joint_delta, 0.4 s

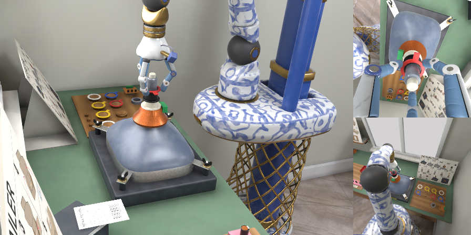R joints -16 13 6 103 -1 65 40, 447 155 257, -1 0 -100, 96 -29 -1, 48, tips 0 -31 147, 29 16 146, -27 16 146. Torso joints 495. Base. Camera 819 1152 711, -37 -81 -46, -92 38 8

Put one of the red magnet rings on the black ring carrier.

R498513500528498459504485t500505499i494498498m505496499
